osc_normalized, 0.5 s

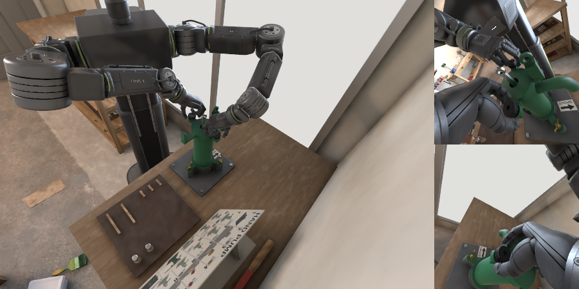R 276 148 288, 1 0 -100, 10 100 0, 38, tips 12 14 105, 20 65 105, 5 65 105, -8 34 55, -18 33 50. L 401 190 288, 0 0 -100, 66 75 0, 38, tips 13 -14 104, 20 -65 106, 5 -64 105, -8 -34 55, -18 -33 50. Base. Camera 832 -76 839, -54 34 -77, 46 89 7

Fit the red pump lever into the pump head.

[0.110, -0.171, 0.242, -0.003, 0.001, -0.131, 0.05, 0.000, 0.000, 0.000, 0.000, 0.000, 0.000, 0.000, 0.000, 0.000, 0.000, 0.000, 0.000, 0.000, 0.000, 0.000, 0.048, 0.047, 0.194, 0.006, 0.002, 0.188, 0.06, 0.000, 0.000, 0.000, 0.000, 0.000, 0.000, 0.000, 0.000, 0.000, 0.000, 0.000, 0.000, 0.000, 0.000, 0.000, 0.000, 0.000, 0.000]
